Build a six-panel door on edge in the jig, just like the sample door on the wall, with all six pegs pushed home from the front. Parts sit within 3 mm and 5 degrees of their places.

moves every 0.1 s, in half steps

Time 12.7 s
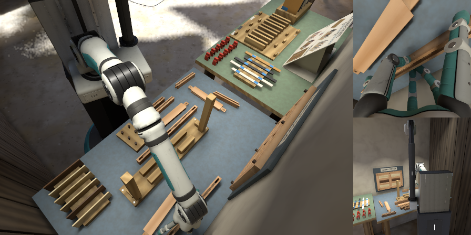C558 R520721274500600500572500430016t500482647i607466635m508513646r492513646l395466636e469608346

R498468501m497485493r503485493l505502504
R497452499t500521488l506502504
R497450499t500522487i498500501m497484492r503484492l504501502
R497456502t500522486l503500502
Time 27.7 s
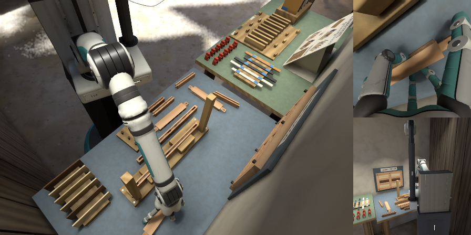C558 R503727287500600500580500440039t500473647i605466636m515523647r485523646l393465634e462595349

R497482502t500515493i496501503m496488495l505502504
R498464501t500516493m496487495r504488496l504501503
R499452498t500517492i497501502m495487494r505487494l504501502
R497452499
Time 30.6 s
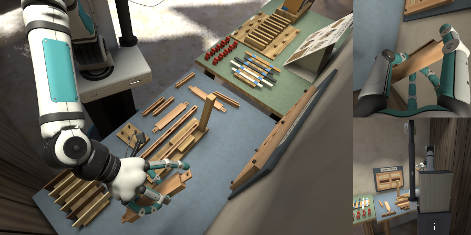C558 R497635279569571485514467407036t500473647i589471645m515521646r485522646l410470644e429556382

R491464501498504489500
R496484501499502496500m494478489r505478489
hold
hold
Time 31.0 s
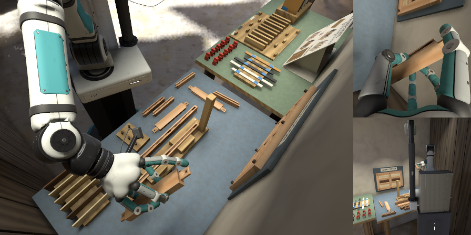C558 R496628279572567482509466407037t500473647i589471645m515521646r485522646l410470644e428555384

hold
hold
hold
B494498500
B484494500
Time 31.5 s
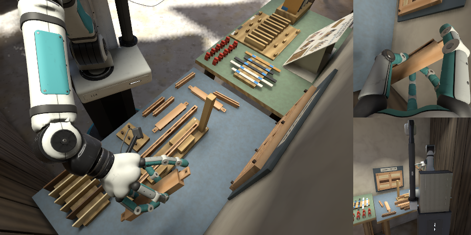C558 R496629280572567482509466406037t500473647i589471645m515521646r485522646l410470644e427555385

B472489500
B462485500
Rm495478489r504477489 B453482501
B446479501
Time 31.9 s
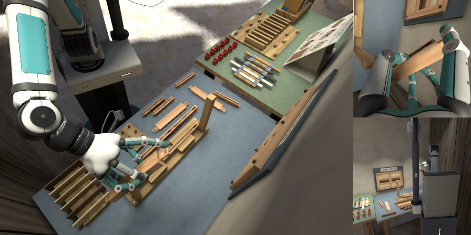C558 R481628293572567482509466407037t500473647i589471645m515521646r485522646l410470644e415554396

B441477500
B439476500
B439476501
B440477501
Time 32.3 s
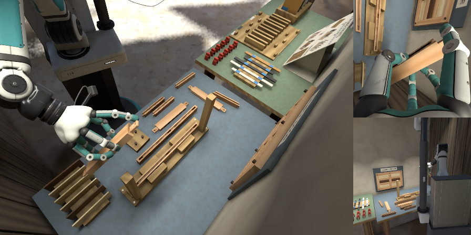C558 R463628309572567482509466407037t500473647i589471645m515521646r485522646l410470644e395555414

B444479500
B451481500
Rm496478490r503477489 B459484500
B469488500
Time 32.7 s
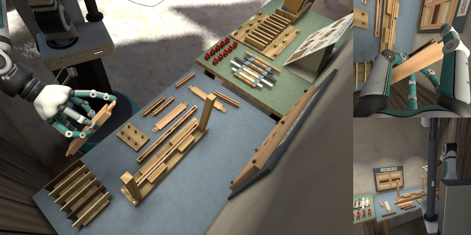C558 R445628326573567482509465407037t500473647i589471645m515521646r485521646l410470644e378555429

B479492500
hold
hold
hold
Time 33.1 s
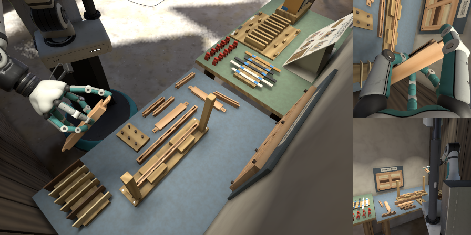C558 R442629328572567482509466407037t500473647i589471645m515521646r485521646l410470644e374555433

hold
hold
hold
hold
